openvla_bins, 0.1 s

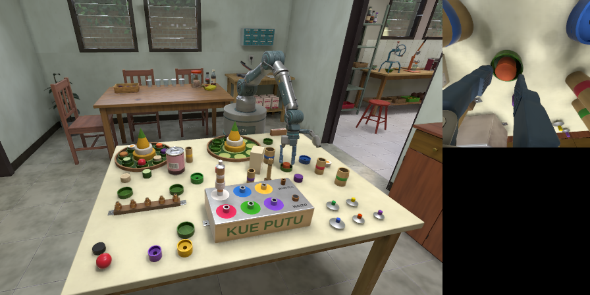R 387 82 1277, 0 98 20, 97 5 -24, 44. Base. Camera 694, 1 -89 -45

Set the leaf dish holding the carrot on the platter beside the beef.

129 120 123 135 134 126 230 128 128 128
